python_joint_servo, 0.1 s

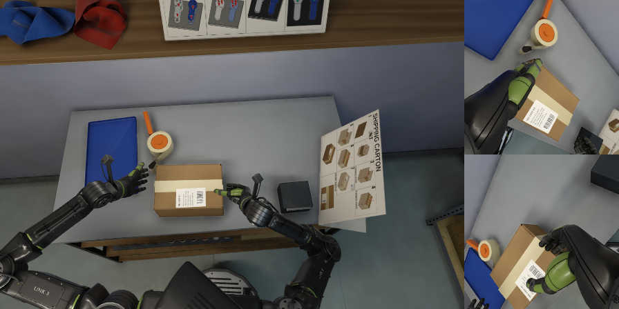R joints 46 32 -43 131 45 -92 153, 447 -31 209, 32 86 -40, 48 -51 -72, 64, tips 15 7 124, 21 86 126, 4 87 126, -13 87 122, -26 83 111. L joints 113 77 -112 122 93 -46 124, 461 204 244, 22 -90 -38, -53 -44 72, 30, tips 56 -104 74, 27 -144 97, 5 -153 102, -18 -145 97, -39 -120 89. Torso joints 458. Base. Camera 82 -65 1237, 44 1 -90, 4 -100 1
right.servo_j([0.807, 0.565, -0.755, 2.285, 0.781, -1.609, 2.669])
right.gripper.move(0.064)
right.move_thumb(0.015, 0.007, 0.124)
right.move_index(0.021, 0.086, 0.126)
right.move_middle(0.004, 0.087, 0.126)
right.move_ring(-0.013, 0.087, 0.122)
right.move_little(-0.026, 0.083, 0.111)
left.servo_j([1.980, 1.335, -1.951, 2.135, 1.620, -0.805, 2.170])
left.gripper.move(0.030)
left.move_thumb(0.056, -0.104, 0.074)
left.move_index(0.027, -0.144, 0.097)
left.move_middle(0.005, -0.153, 0.102)
left.move_ring(-0.018, -0.145, 0.097)
left.move_little(-0.039, -0.120, 0.089)
torso.move(0.458)
base.move(0.000, 0.000, 0.000)

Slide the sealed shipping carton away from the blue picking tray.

right.servo_j([0.812, 0.556, -0.762, 2.285, 0.775, -1.616, 2.675])
right.gripper.move(0.065)
right.move_ring(-0.013, 0.086, 0.122)
right.move_little(-0.026, 0.086, 0.110)
left.servo_j([1.980, 1.347, -1.951, 2.135, 1.628, -0.805, 2.155])
left.move_thumb(0.056, -0.104, 0.075)
left.move_index(0.027, -0.143, 0.097)
left.move_little(-0.039, -0.122, 0.086)
base.move(0.008, -0.018, 0.076)
